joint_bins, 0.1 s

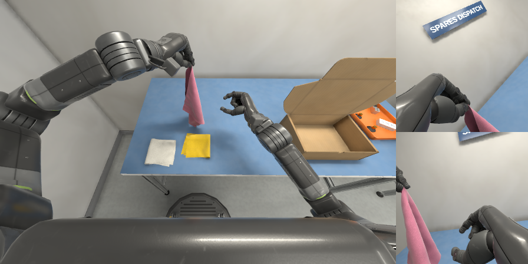R joints 10 36 -22 131 9 -39 78, 468 -108 1000, 50 72 -48, 85 -29 45, 17, tips 15 24 124, 15 70 125, 6 44 74, -10 40 66, -22 39 60. L joints 82 42 -66 121 40 -57 57, 510 30 1134, 45 -36 -82, -72 39 -57, 0, tips 17 -48 123, 23 -55 127, 5 -42 123, -13 -47 122, -28 -49 110. Torso joints 297. Base. Head 0 54. Camera 82 0 1375, 55 0 -83, 0 -100 0

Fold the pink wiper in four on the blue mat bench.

124 121 128 130 117 122 136 46 128 128 128 128 128 128 128 128 128 128 128 128 128 128 128 128 128 128 128 128 128 128 0 128 128 128 128 128 128 128 128 128 128 128 128 128 128 128 128 128 128 128 128 128
